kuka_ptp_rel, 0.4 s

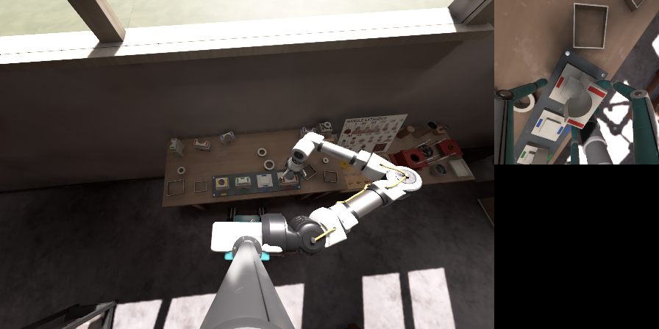R joints 106 67 -119 121 -88 78 46, 342 -257 93, -13 -1 -99, -99 -11 13, 114, tips 0 -74 200, 53 25 201, -53 26 201. Torso joints 400. Base. Camera 45 -10 1059, 36 1 -93, 1 -100 -1

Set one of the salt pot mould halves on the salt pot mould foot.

PTP_REL {A1 -0.73, A2 -0.26, A3 -0.17, A4 -0.23, A5 -0.55, A6 -0.66, A7 0.11}
GRIP(99.3)
